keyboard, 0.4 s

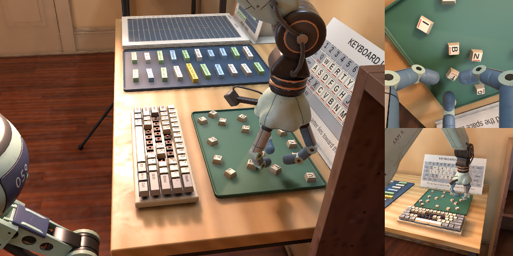R 158 445 570, -1 100 0, 74 1 67, 30, tips 0 -23 132, 20 12 133, -20 11 132. Base. Camera 480, 1 55 84, 100 -1 0

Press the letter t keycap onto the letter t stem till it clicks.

> d1 f9 s1
